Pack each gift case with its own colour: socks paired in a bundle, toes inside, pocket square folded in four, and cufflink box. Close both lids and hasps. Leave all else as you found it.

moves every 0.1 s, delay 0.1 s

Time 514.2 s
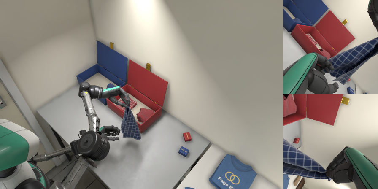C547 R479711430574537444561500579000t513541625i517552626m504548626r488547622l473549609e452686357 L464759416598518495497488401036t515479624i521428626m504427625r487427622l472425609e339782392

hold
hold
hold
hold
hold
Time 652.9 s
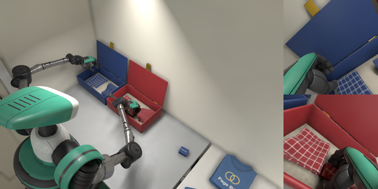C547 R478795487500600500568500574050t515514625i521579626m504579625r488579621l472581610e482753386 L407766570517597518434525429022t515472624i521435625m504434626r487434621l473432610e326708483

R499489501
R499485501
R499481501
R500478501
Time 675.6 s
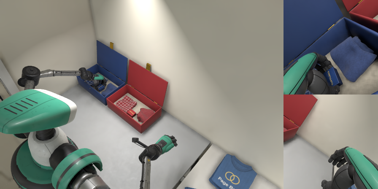C547 R529759400523594525564466569050t515514625i521579626m504579625r488579621l472581610e491697289 L418793546500600500432500427046t515485625i521424626m504424626r487424622l473428609e338710484

hold
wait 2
L500501500i500508499m499505499r501502500
hold
L499502500
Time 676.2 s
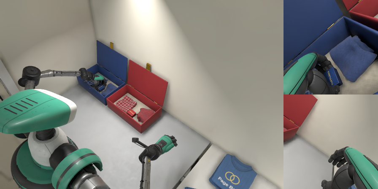C547 R529759400523594525564466569050t515514625i521579626m504579625r488579621l472581610e491697289 L418794546500600500432500427046t515485625i521424626m504424626r488424622l473428609e338711484

L499502499
L500503499
L500503500
L500503500500499500500
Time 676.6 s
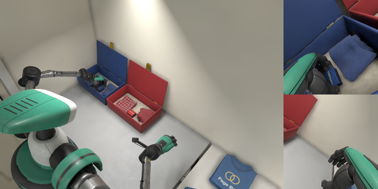C547 R529759400523594525564466569050t515514625i521579626m504579625r488579621l472581610e491697289 L418795546500600500432500427046t515485625i521424626m503424626r488424622l473428609e338711484

L500503500
hold
L500500500
hold
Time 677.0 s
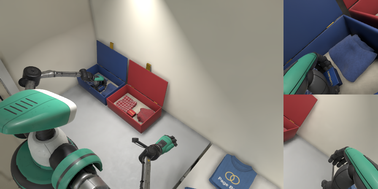C547 R529759399523594525564466569050t515514625i521579626m504579625r488579621l472581610e491697289 L418795546500600500433500426046t515485624i521424626m503424626r488424622l473428609e339711484

hold
L499500500
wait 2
L500500500500501500500t500491499i500505499m500503499r500502500
Lt500498500i500501500m500501500r500501500
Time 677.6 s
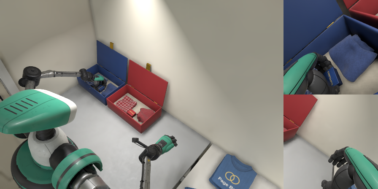C547 R529759399523594525564466569050t515514625i521579626m504579625r488579621l472581610e491697289 L418795546500600500433500426046t515485625i521424626m503424626r488424622l473428609e339711484

Lt500501500i500499500m500499500r500499500l500499500
Lt500501500i500498500m500498500r500498500l500498500
L500499499t500501500i500498500m500498500r500497500l500497500
L500497499t500502500i500497500m500497500r500497500l500497500
L500493500t500506500i500493500m500492500r500492500l501493500
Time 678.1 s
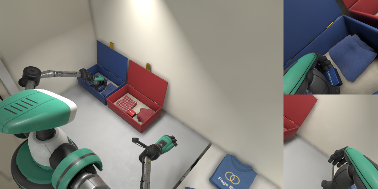C547 R529759400523594525564466569050t515514625i521579626m504579625r488579621l472581610e491697289 L418795546500600500432500427050t515487625i521422626m503422626r488422622l473426609e338711484

L500489500t500504500i500494500m501494500r500494500l500490500
L500484500t500502500
L500481500t500499500
L499477501502500498500l500497500
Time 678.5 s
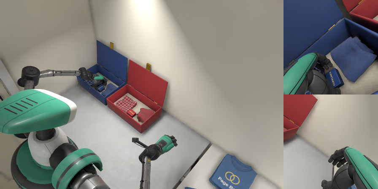C547 R529759400523594525564466569050t515514625i521579626m504579625r488579621l472581610e491697289 L418792546500600500432500427061t515492625i521416626m504416626r488415622l473416609e337710484

L499476501503500497500m500500499
L499473501505500495500
L500471501506500494500
L499469502508500493500
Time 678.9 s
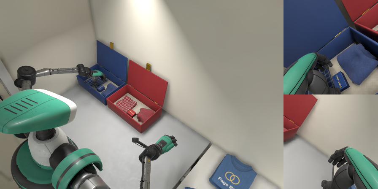C547 R529759400523594525564466569050t515514625i521579626m504579625r488579621l472581610e491697289 L418782546504600504432506427060t515491625i521415626m504416625r488415622l473413609e332709482

L498468502509500492500
L498469502509500492500
L498471501509500492500
L499474501508500492500
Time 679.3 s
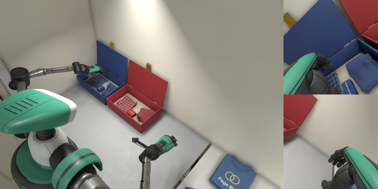C547 R529759400523594525564466569050t515514625i521579626m504579625r488579621l472581610e491697289 L418769548514598516434521428060t515491625i521415626m504416625r488415622l473413609e324709479

L499480501507500493500
L500488501504500495500
L499496500502500498500
hold
